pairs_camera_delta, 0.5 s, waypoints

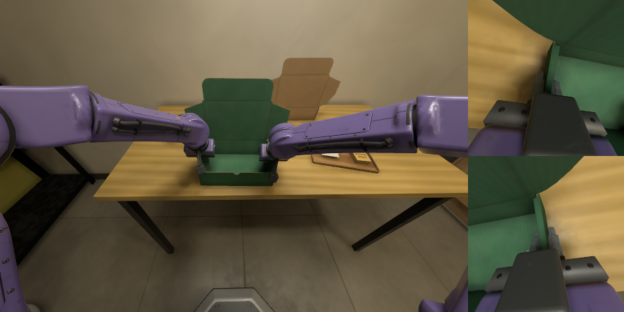R 132 13 611, 0 25 97, 100 1 0, 13. L -113 11 611, 0 39 92, 100 1 0, 13. Base. Head -1 43. Camera 456, 0 -73 -68

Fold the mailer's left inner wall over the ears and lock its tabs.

R: position x=+2 y=+1 z=+2 rotation rx=+0.8 ry=-0.1 rz=+0.0 grip=-9 | L: position x=+1 y=+3 z=+4 rotation rx=+7.2 ry=+0.1 rz=+0.0 grip=-1 | base forward=+0 left=+0 turn_left=+0.0
